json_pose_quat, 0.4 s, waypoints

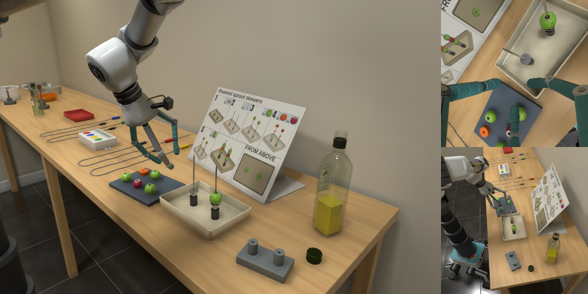R 426 79 147, 41 19 -89, -80 -39 -45, 45, tips 0 -29 199, 25 14 199, -25 15 199. Camera 288 -672 474, 33 87 -36, 93 -36 0
{"arm": {"position": [0.426, 0.079, 0.147], "rotation": [0.196, -0.824, 0.517, -0.125], "gripper": 0.045, "thumb": [0.000, -0.029, 0.199], "index": [0.025, 0.014, 0.199], "middle": [-0.025, 0.015, 0.199]}}

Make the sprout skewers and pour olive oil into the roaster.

{"arm": {"position": [0.371, 0.138, 0.099], "rotation": [0.197, -0.827, 0.512, -0.123], "gripper": 0.044, "index": [0.024, 0.014, 0.199], "middle": [-0.023, 0.013, 0.199]}}
